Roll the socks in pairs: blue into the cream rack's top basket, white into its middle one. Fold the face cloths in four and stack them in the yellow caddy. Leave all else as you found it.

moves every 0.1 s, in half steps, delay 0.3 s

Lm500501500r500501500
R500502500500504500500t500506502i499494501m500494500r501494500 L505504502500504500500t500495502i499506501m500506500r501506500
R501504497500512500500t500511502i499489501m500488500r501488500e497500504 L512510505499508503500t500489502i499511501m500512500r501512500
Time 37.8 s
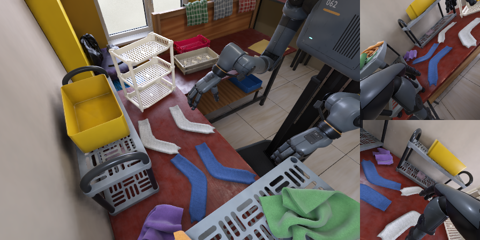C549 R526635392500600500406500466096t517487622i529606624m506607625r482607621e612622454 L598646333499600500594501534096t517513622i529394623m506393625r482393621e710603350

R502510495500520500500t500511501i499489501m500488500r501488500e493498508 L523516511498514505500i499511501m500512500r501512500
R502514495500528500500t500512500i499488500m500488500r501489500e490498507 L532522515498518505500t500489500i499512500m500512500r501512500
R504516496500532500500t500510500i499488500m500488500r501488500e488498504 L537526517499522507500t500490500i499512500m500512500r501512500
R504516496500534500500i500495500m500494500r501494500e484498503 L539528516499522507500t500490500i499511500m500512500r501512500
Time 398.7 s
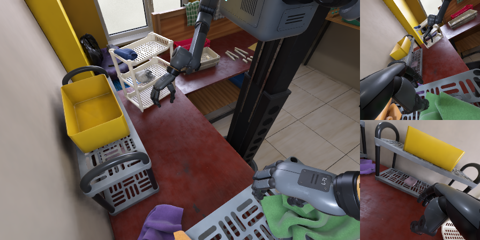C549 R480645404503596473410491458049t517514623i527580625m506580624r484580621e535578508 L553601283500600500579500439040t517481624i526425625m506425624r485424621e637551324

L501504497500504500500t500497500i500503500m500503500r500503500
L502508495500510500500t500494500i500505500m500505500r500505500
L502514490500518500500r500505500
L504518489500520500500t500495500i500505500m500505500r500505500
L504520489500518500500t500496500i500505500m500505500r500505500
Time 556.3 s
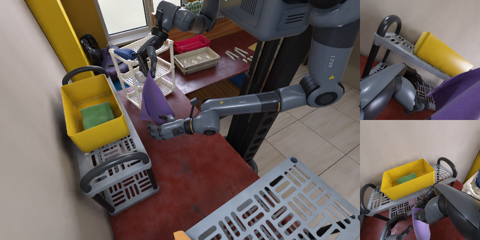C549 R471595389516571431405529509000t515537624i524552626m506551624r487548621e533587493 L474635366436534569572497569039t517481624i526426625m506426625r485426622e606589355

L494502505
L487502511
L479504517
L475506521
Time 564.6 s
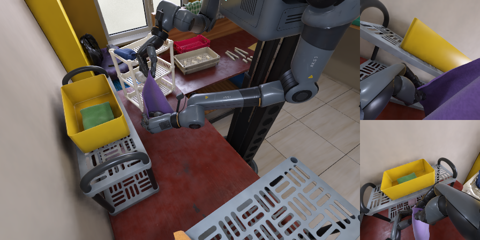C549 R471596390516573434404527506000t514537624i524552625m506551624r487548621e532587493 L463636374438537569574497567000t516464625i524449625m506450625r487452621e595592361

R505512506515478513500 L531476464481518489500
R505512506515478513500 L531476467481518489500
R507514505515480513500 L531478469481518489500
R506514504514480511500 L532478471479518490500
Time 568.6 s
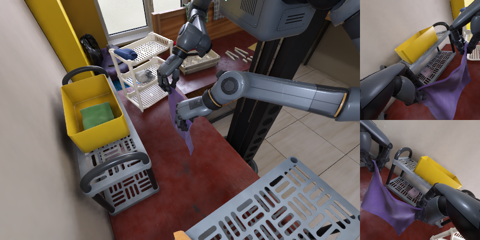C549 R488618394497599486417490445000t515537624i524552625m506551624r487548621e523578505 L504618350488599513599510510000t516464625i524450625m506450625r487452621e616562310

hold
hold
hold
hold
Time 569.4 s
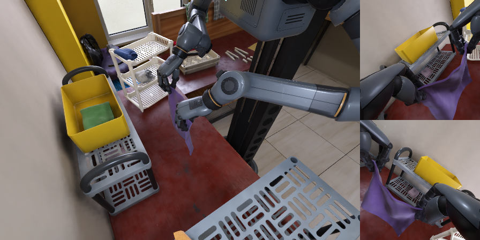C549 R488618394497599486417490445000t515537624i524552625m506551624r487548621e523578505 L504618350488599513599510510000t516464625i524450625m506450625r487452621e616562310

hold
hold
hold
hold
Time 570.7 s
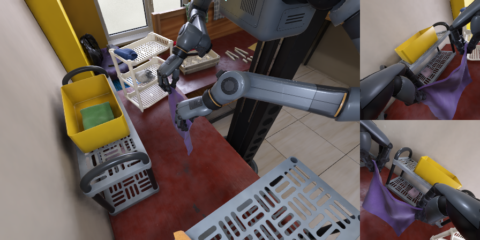C549 R488618394497599486417490445000t515537624i524552625m506551624r487548621e523578505 L504618350488599513599510510000t516464625i524450625m506450625r487452621e616562310

hold
hold
hold
hold
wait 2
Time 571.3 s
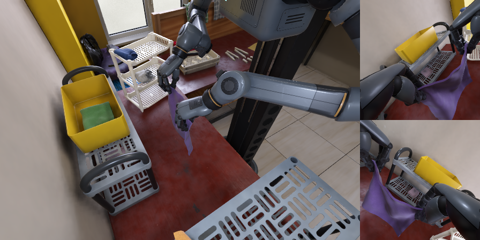C549 R488618394497599486417490445000t515537624i524552625m506551624r487548621e523578505 L504618350488599513599510510000t516464625i524450625m506450625r487452621e616562310

hold
hold
hold
hold
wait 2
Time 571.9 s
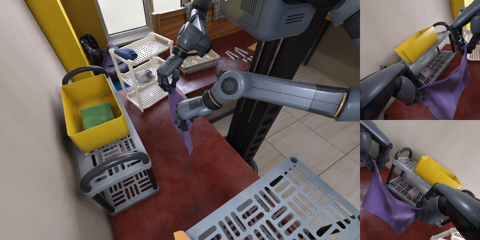C549 R488618394497599486417490445000t515537624i524552625m506551624r487548621e523578505 L504618350488599513599510510000t516464625i524450625m506450625r487452621e616562310

hold
hold
hold
hold
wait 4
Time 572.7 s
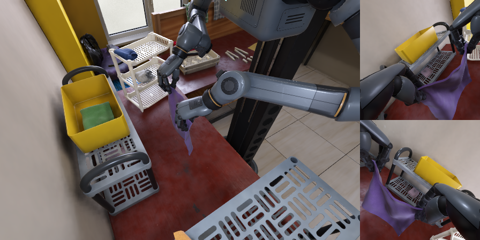C549 R488618394497599486417490445000t515537624i524552625m506551624r487548621e523578505 L504618350488599513599510510000t516464625i524450625m506450625r487452621e616562310

hold
hold
hold
hold
hold
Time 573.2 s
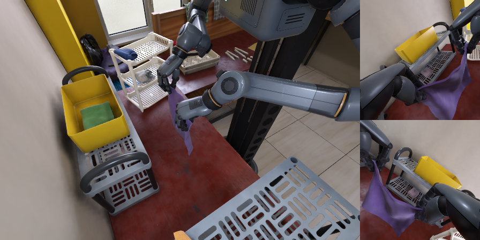C549 R488618394497599486417490445000t515537624i524552625m506551624r487548621e523578505 L504618350488599513599510510000t516464625i524450625m506450625r487452621e616562310

hold
hold
hold
hold
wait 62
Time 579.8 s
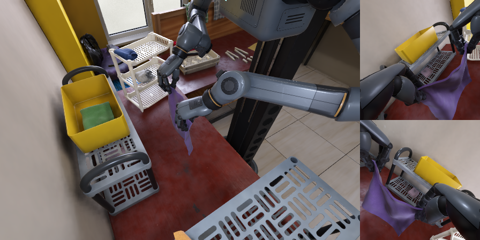C549 R488618394497599486417490445000t515537624i524552625m506551624r487548621e523578505 L504618350488599513599510510000t516464625i524450625m506450625r487452621e616562310

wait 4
R506506504502500504500 L509506500500502500500
R515514508503502505500 L518514500501504502500
R524524513504504507500 L526526503500506504500
R527534514504504507500 L529534504499508507500
R521542510500502509500 L521542503500506509500
R511546504495500512500 L512546501499502512500m500507497
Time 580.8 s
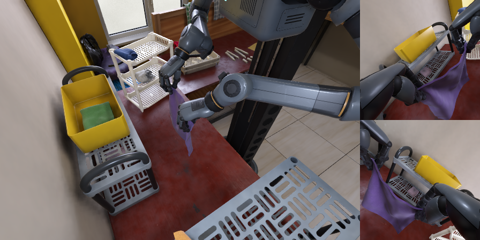C549 R491621396494599487417488446000t515537624i524552625m506551624r487548621e526578505 L507621350487598513599512507000t516464625i524450625m506450625r487452621e619561312

R501548502492500511500e515500504 L500548500499500512500
R493548499494500510500e507502501 L493548499499500512500
R481542494495500507500 L481540494500500509500
R471534490496500506500 L472534489501500506500
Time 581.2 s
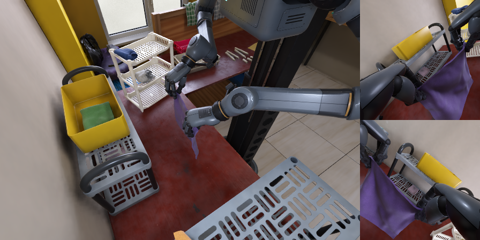C549 R493631397486598485417480447000t515537624i524552625m506551624r487548621e531579507 L510631351480597513598519505000t516464625i524450625m506450625r487452621e625564320

R465530488496500506500 L466532486501500506500
R464532486496500504500 L464532486499500507500
R465532488496498506500 L465530488500500509500
R464530491496498506500 L466530490500500509500
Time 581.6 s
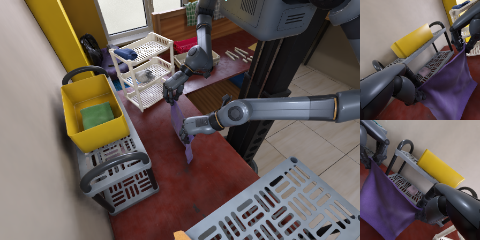C549 R489638396481597482419475448000t515537624i524552625m506551624r487548621e531580505 L505638349475596513597525504000t516464625i524450625m506450625r487452621e623569324

R466530490495500507500 L465530488499500507500
R465530488495500507500 L464530486499498507500
R464530486496500506500e485508478 L464530486500498509500
R463530489496500506500 L467530487500500509500
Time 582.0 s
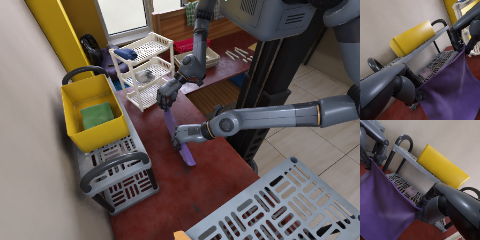C549 R481645393478595480420470448000t515538624i524552625m506551624r487548621e529582501 L497645347469594513595530504000t516464625i524449625m506450625r487452621e618575328

R465530488495500507500 L467530487499500507500
R466530490495500507500 L465530488499500507500
R466530490496500506500 L465530488499500507500
R465530488496500504500 L466530486499500507500
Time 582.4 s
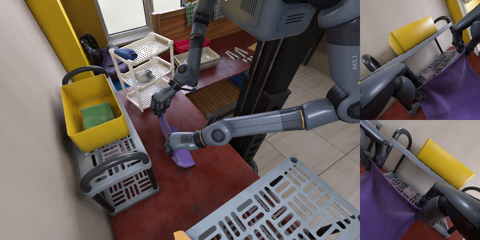C549 R473651390473593477422464449000t515538624i524552625m506551624r487548621e527584496 L489651344464592512593536504000t516464624i524449625m506450625r487452621e612582334

R472524489496500504500 L472524489501500506500
R481516494497500504500 L481516494500500504500
R490508498 L491508495
hold
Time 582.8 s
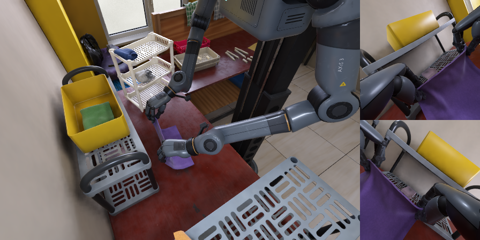C549 R465658387469591474423459450000t515538624i524552625m506551624r487548621e525587490 L482658341459590512591541504000t516464624i524449625m506450625r487452621e604587339

hold
hold
hold
hold
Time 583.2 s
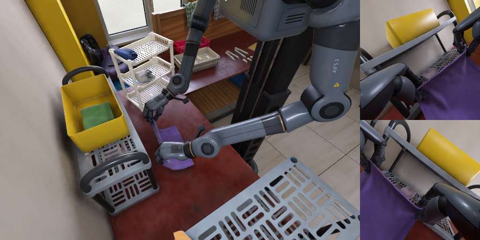C549 R464659387467591473424458451000t515538624i524552625m506551624r487548621e523587488 L480659340458590512591542504000t516464624i524449625m506450625r487452621e601588340

hold
hold
hold
hold
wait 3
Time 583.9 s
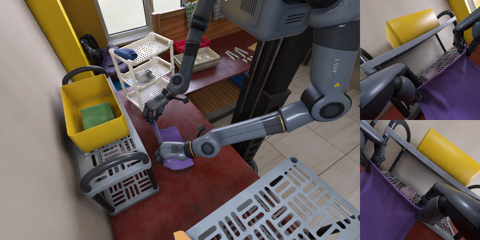C549 R464659387468591473424458451000t515538624i524552625m506551624r487548621e523587488 L480659340458590512591542504000t516464624i524449625m506450625r487452621e601588340

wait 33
R507504501499500503500 L508504503500500504500
R515508504498498505500 L517510503501502506500
R526514507495498507500 L525516505499504507500
R533520508495498507500 L532518506500506509500
R536522509495498507500 L536522509501504511500
R536522509495498507500 L536522509500500509500
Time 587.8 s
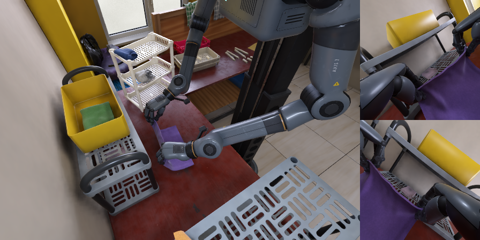C549 R465660387465589472425455451000t515538624i524552625m506551624r487548621e524587488 L482660340455589512589545503000t516464624i524449625m506450625r487452621e602589344

R534522510495500507500 L534524510500500509500
R531522509495500507500 L533524508500500509500
R534524510495500507500 L533522508500500509500
R533522508496500506500 L534522510499500507500
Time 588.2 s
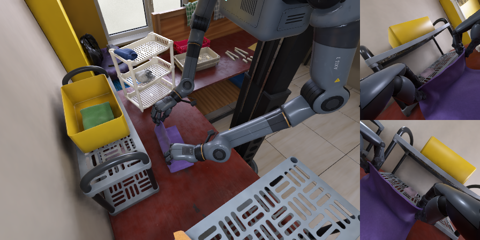C549 R473665389461586468428449452000t515538624i524552625m506551624r487548621e525587488 L489665342450585513586551501000t516464624i524449625m506450625r487452621e605589351

R534520510496500506500 L534522510501500506500
R535518512496500506500 L535520512501500506500
R536520514 L536518514501500506500e505498524
R533520513497500504500 L533520513500500504500
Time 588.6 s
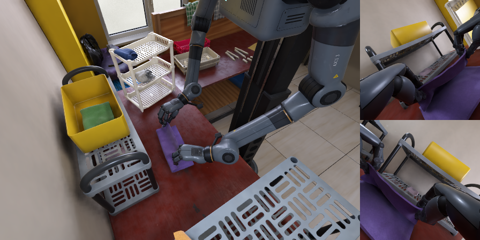C549 R480670391456583465431444454000t515538624i524552625m506551624r487548621e527588487 L496670344444582513583556501000t516464624i524449625m506450625r487452621e607589357

R524526508497500504500 L524526508500500504500
R513532505 L513530505
R503528501 L503528501
R496520497 L496522497
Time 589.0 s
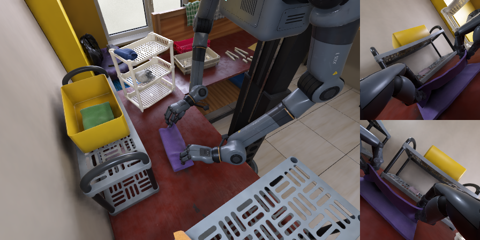C549 R486673393454580463433441455000t515538624i524552625m506551624r487548621e528589486 L503673347441580513581559501000t516464624i524449625m506450625r487452621e607588360

R496510500 L497512499
hold
R501500502
hold
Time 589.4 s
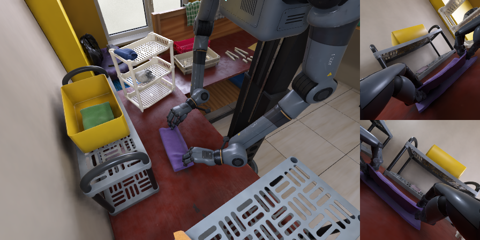C549 R488679394453580462433440456000t515538624i524552625m506551624r487548621e528590482 L504679347440579513580560502000t516464624i524449625m506450625r487452621e603590360

hold
hold
hold
hold
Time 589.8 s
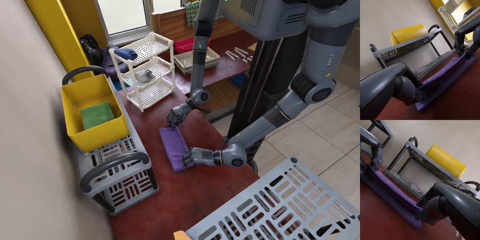C549 R488679394453580462433440456000t515538624i524552625m506551624r487548621e528590481 L504679347440579513580560501000t516464624i524449625m506450626r487452621e603590360

R497498499 L498498501
R496498497t504515494i499490496m500498498r500503500 L496496500t502483494i499508497m500502497r500497500
R494496496t503501498i501506501m500508500r499510500 L493496499t501497497i501495500m500491499r499489501
R495496498t502489499i501514499m500516500r498522502 L493496499t500509499i501489499m500484499r499485500
R495496498t502486500i502516499m500517501r499516500 L496496500t501512500i502482501r498482501
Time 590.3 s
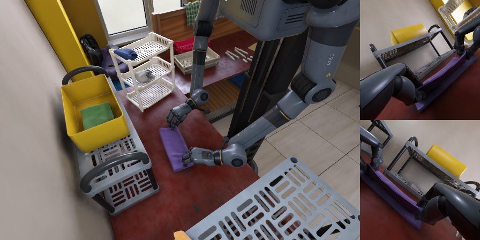C549 R487679394453580463433440456000t515538624i524552625m506551624r487548621e528590481 L504679347440579513580560501000t516464624i524449625m506450626r487452621e603590360

R496496497t501486501i501515499r499508499 L496496502t501513500i502481499m500488500r499489499
R496494497t500493500i501507499r500504498 L496496500t500507500i501489499r499493499
R496494497t500498500i500502500m500501500 L496494500t500502500r500497499
Ri500499500 L496496500i500501500
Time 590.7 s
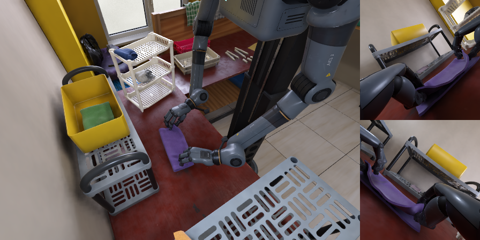C549 R486679393453580463433440456016t517531623i525563625m506565624r486565623e528590482 L503678347440579513580560501014t517470623i525441625m506437624r486438621e603590360

R499498498 L497498499
hold
hold
hold
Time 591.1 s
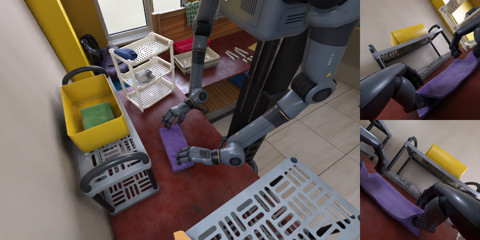C549 R486677393453580463433440456029t517524623i526570625m506569625r485569621e527590482 L502677347440579513580560501029t517476624i526431625m506431624r485431621e603590360

R512500505 L514498502
R524498513 L529498504
R537492522 L545492505499500498500
R545486527502498499500 L552486506498498496500
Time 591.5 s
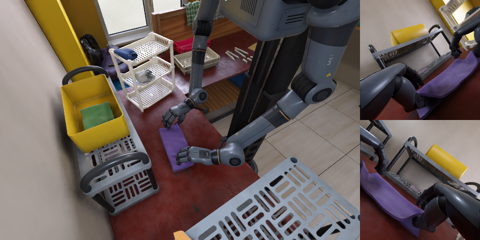C549 R486677393453580463433440456029t517524624i526569625m506569625r485569621e528590482 L503677347440579513580560501029t517476624i526431625m506431624r485431621e604590360

R543478528504498494500 L549476505496496488500
R532470524506498490500 L538468504495494480500
R513468518508496489500 L520466504495492476500
R500472513506496490500 L502468504494492474500
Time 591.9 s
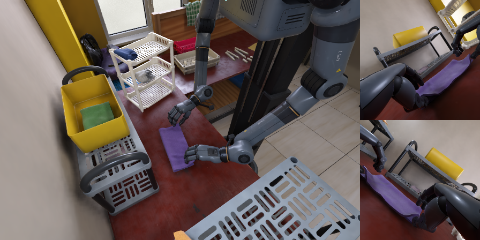C549 R495674398455582464432442454029t517524624i526569625m506569625r485569621e532588490 L513674348444582511583556502029t517476624i526431625m506431624r485431621e614585363

R495476512506498490500 L491470504494494474500
R493478512505498491500 L489470505494494474500
R493480512505498493500 L489472505494494474500
R495482512505498493500 L487472506494494474500
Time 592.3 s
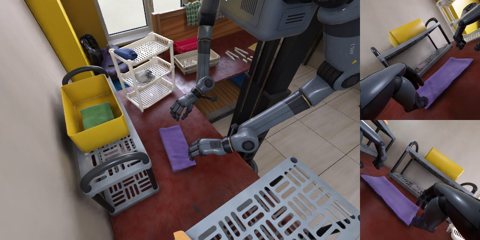C549 R497668402463587467429451450028t517524624i526569625m506569625r485569621e533584499 L515668349460592505592540504029t517476624i526431625m506431624r485431621e623580364

R494482510505500493500 L487474509496494473500
R492482511505500493500 L487476509496496473500
R495484512505498493500 L485476510496496473500e477506431
R493484512504498494500 L483476511496496473500
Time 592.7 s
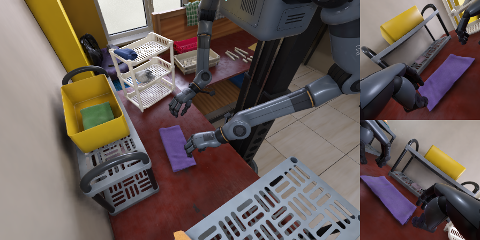C549 R495664405468590471427457447028t517524624i526569625m506569625r485569621e534581504 L513662351479598500597521508029t517476624i526431625m506431624r485431621e625579355

R493482512504498494500 L481476512496496473500
R492482515505498493500 L480478514496498473500
R490480516507498492500 L474478520496500473500
R488478517508496489500 L469480524495502476500
